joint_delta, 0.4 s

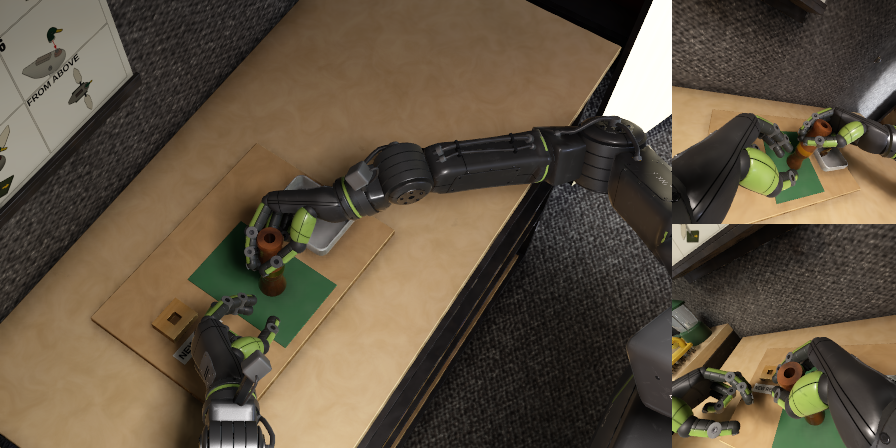R joints 50 43 -54 101 59 -36 75, 564 -61 875, 6 85 -53, 100 -9 -3, 3, tips 17 36 123, 24 53 124, 2 55 126, -9 44 56, -22 42 50. L joints 64 43 -77 102 -116 23 -102, 526 2 872, -8 -86 -51, -100 9 0, 23, tips 15 -28 125, 24 -66 125, 6 -66 125, -10 -40 66, -22 -39 60. Torso joints 316. Base. Camera 201 418 2006, 23 -44 -86, -86 -51 3

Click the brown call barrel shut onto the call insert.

R504511497504511503497559t498474502i500530501m503531499r499497506l500499506 L512521500518523505492500t500500500i500500500r500499500l500500500 B500500500
